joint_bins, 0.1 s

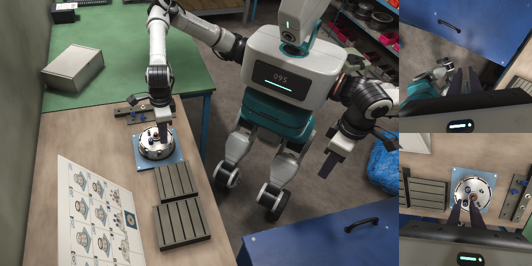R joints -46 140 46 94 -58 78 -100, 482 -262 93, 0 0 -100, -67 -74 0, 25. L joints 142 48 -116 102 -55 98 -51, 400 249 206, 0 0 -100, 99 -17 0, 20. Torso joints 277. Base. Camera 989 171 855, -58 -33 -74, -54 84 5

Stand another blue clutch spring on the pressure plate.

129 128 128 127 129 129 128 63 128 128 128 128 128 128 128 40 128 128 128 128
